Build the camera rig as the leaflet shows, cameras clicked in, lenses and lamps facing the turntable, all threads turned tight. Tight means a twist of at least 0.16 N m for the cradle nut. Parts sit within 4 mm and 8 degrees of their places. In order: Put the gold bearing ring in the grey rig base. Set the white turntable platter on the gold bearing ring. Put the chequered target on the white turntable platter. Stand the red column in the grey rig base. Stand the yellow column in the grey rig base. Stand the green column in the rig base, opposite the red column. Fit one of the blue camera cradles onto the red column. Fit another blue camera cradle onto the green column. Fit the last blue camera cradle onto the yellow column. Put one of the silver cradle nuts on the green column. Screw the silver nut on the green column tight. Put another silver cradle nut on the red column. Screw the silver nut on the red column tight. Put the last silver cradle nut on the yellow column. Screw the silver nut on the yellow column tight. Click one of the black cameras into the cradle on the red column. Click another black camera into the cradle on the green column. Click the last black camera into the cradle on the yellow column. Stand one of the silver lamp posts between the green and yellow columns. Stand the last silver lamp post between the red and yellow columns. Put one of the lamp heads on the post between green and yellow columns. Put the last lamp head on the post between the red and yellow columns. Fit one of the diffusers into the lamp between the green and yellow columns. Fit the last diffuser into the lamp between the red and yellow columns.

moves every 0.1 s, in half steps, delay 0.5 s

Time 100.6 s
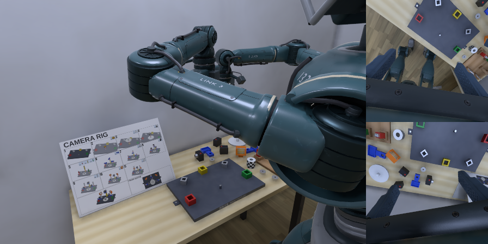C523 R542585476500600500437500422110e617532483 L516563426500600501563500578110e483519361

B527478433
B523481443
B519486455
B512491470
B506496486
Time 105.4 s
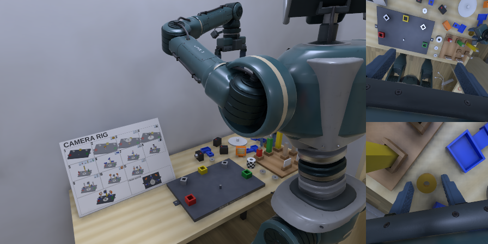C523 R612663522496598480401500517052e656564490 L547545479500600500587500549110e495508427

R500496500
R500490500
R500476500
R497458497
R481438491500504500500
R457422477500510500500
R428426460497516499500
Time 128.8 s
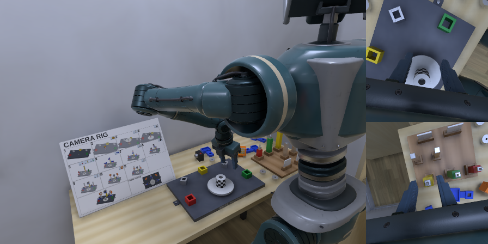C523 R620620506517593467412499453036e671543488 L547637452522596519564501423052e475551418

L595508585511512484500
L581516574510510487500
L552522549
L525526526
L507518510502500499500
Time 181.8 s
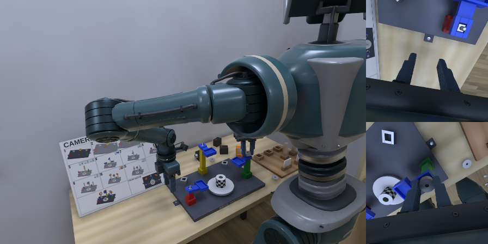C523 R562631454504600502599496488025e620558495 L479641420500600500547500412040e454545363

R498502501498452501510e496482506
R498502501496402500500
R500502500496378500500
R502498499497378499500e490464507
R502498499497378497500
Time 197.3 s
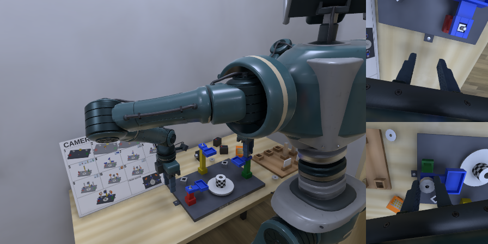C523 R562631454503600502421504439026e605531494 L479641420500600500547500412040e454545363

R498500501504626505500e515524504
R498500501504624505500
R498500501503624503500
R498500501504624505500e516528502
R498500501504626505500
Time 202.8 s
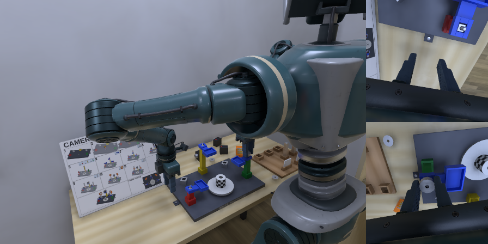C523 R562631454503600502413504450026e606532494 L479641420500600500547500412040e454545363

R500500500503618503500
R500500500504618505500e518522505
R498500501504616505500
R498500501504618505500
R498500501503616503500e513526501
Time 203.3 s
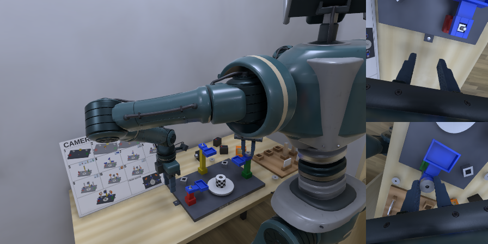C523 R562631454503600502413502550026e609538495 L479641420500600500547500412040e454545363

R500500500503616503500
R500500500503616503500
R500500500504618505500e513524499
R500500500503616503500
R498500501503618503500
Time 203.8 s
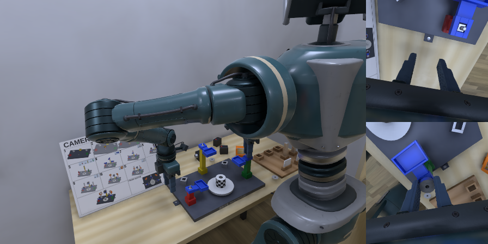C523 R562631454503600502502498600025e614545496 L479641420500600500547500412040e454545362

R498500501503618503500
R498500501504618505500e514528496
R497500499504618505500
R497500499502608505500
R498500501502570504500
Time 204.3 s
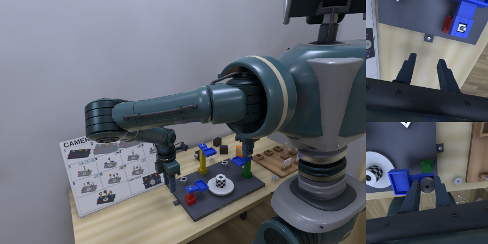C523 R563631454503600502587496549025e617552496 L479641420500600500547500412040e454545363

hold
hold
hold
R497500499500452500510e491482504
R497500499497404499500
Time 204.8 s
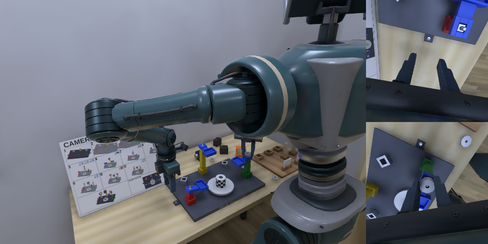C523 R563631454503600502588498452025e621560495 L479641420500600500547500412040e454545363

R497500499497382499500
R500500500497382497500e485466506
R502500499498382496500
R500500500498382496500
R502500499497382497500
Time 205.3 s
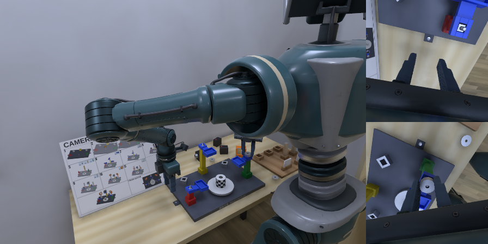C523 R563631454503600502594498467030e621560495 L479641420500600500547500412040e454545363

R501500502497382497500e486466502
R500500500497382497500
R500500500497382497500
R502500499497384497500
R502500499497384497500
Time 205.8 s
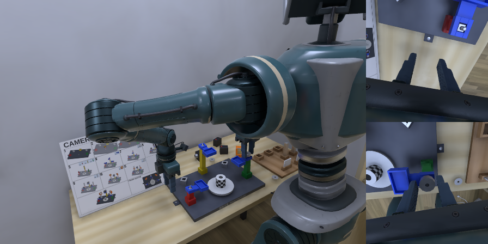C523 R562631454503600502574496567035e617552496 L479641420500600500547500412040e454545363

R500500500497382497500e481472496
R500500500497382497500
R500500500497382497500
R500500500497390497500
R501500502499430498500
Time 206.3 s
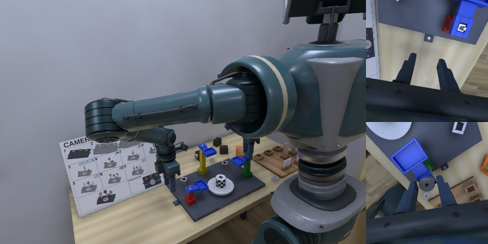C523 R563631454503600502478499598035e614545496 L479641420500600500547500412040e454545363

R500500500500472500500
hold
R500500500
R500500500500506500487
R500500500500534500500e499502498
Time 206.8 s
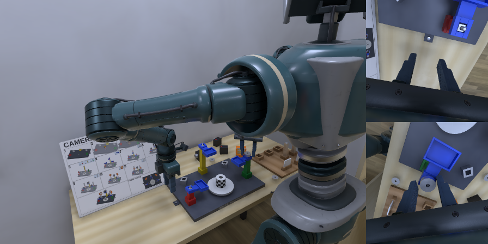C523 R562631454503600502406502533035e610538495 L479641420500600500547500412040e454544363

R500500500503566501500
R500500500503582501500
R500500500503578503495
R500500500501550502500
hold
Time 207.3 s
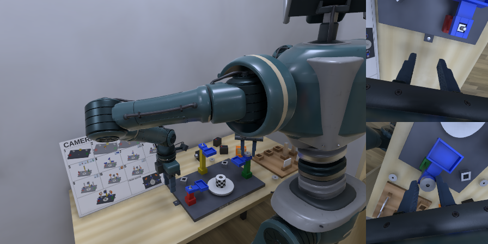C523 R563631454503600502407502537026e609537495 L479641420500600500547500412040e454545363

R498500501
hold
hold
hold
R500500500503538501500
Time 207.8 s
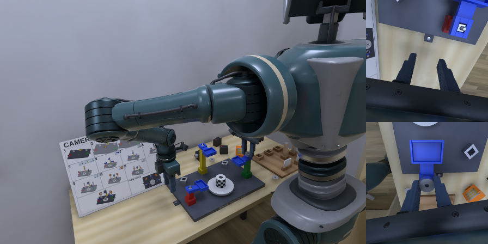C523 R563631454503600502438500578025e611541496 L479641420500600500547500412040e454545363

R500500500503576503500e507512501
R500500500503592503500
R499500503503592503500
R499500503503594503500
R498500501503588503500e512520501
R498500501503556503500
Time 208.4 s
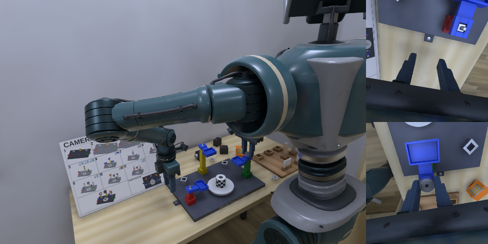C523 R563632454503600502453500588025e611542496 L479641420500600500547500412040e454545363

hold
hold
hold
R500500500501538502500
R500500500503572501500e509516500
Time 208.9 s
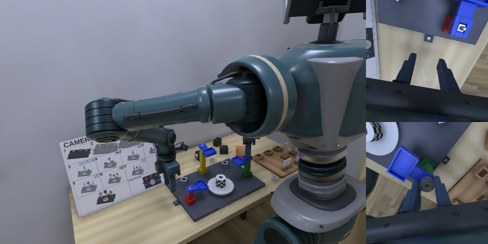C523 R563632454503600502532497595025e615548496 L479641420500600500547500412040e454545363

R500500500503558501500
hold
R499500498
R499500498500502500493
R499500498500502500517 L500500500500500500504
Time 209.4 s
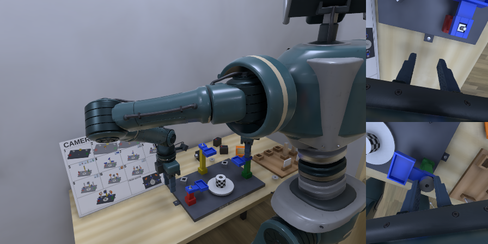C523 R563632454503600502555497583027e616549496 L479641420500600500547500412040e454545363

hold
hold
hold
L500498500
R500494500 L500486500
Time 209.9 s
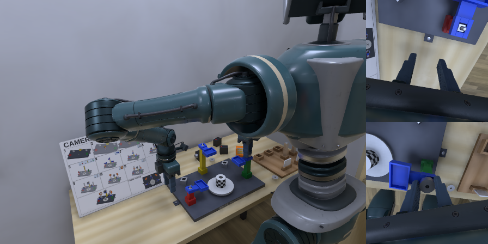C523 R563632454503600502563496577031e616550496 L479641420500600500547500412044e454545363

R500488500 L500468500
R501480502 L505440507500498500500
R504474500500498500500 L511414515500496500500
R519466498498492501500 L524402535500484500500
R540460497498480501500 L539404557500472500500e497470547
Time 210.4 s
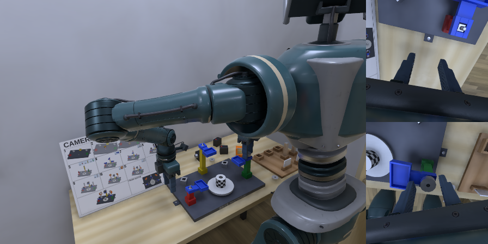C523 R562631454503600502563496577044e616550496 L479640420500600500547500412044e454544362

R580468493498454501500 L556424582500462500500
R610488491498430501500 L568450599500458500500
R611522488498418501500e585490504 L575478605499456498500e517490632
R594552489498414501500e565502499 L577492610499452498500e531494635
R566586491497410499500e548544494 L575498611500450500500e547500630
